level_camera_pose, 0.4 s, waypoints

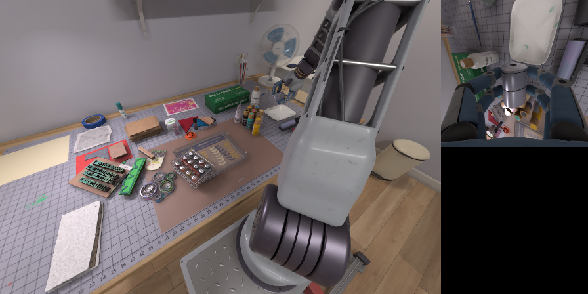R 314 383 734, -22 89 40, 51 45 -73, 37, tips 18 -26 146, 18 27 146, -18 27 146, -18 -27 146. Base. Camera 1336, 0 73 69, 100 0 0
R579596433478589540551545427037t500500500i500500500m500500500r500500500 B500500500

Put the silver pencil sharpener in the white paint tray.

R598611451492589545526545415022t500527489i500461481m500460480r500540481
